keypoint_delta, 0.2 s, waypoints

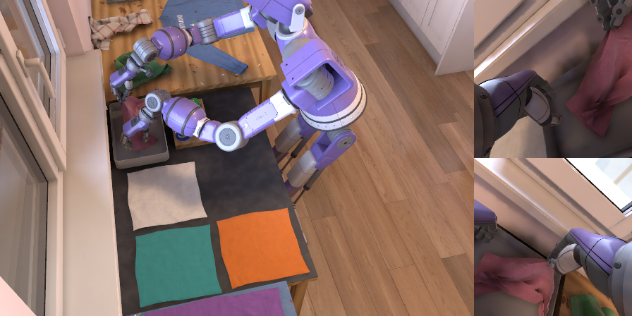R -433 1258 1302, -5 100 -1, -96 -5 -26, 0, tips 19 48 121, 22 59 127, 3 49 123, -13 48 122. L -374 1331 1147, 2 100 0, 96 -1 26, 36, tips 15 -21 125, 21 -72 125, 4 -72 125, -12 -73 121. Base. Camera 1392, 0 78 63, 100 1 0

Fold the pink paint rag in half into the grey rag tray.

R498482499496500498497500498t503533478i496469485m502493495r500501500 L500500500504500501496500499t500500500i500500500m500500500r500500500
